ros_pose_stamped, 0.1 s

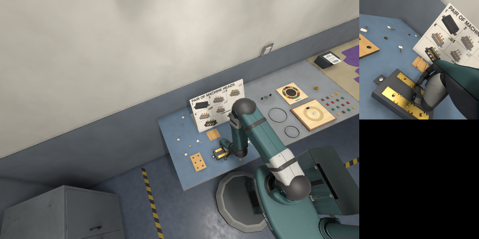R 205 -328 38, 8 2 -100, 25 -97 0, 2, tips 18 34 107, 19 57 108, 7 45 64. Base. Camera 409 46 1205, 6 -50 -87, -98 12 -13
pose: {position: {x: 0.2053, y: -0.3276, z: 0.0383}, orientation: {x: -0.991, y: -0.124, z: -0.043, w: 0.005}}
gripper: {position: 0.0021}
thumb: {thumb_x: 0.0178, thumb_y: 0.0337, thumb_z: 0.1065}
index: {index_x: 0.0188, index_y: 0.0567, index_z: 0.1077}
middle: {middle_x: 0.0066, middle_y: 0.0449, middle_z: 0.0643}
base: {forward: 0.0000, left: 0.0000, turn_left: 0.000}

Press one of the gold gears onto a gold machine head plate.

pose: {position: {x: 0.2053, y: -0.3277, z: 0.0381}, orientation: {x: -0.991, y: -0.124, z: -0.044, w: 0.005}}
gripper: {position: 0.0000}
thumb: {thumb_x: 0.0185, thumb_y: 0.0376, thumb_z: 0.1046}
index: {index_x: 0.0194, index_y: 0.0533, index_z: 0.1058}
middle: {middle_x: 0.0066, middle_y: 0.0450, middle_z: 0.0642}
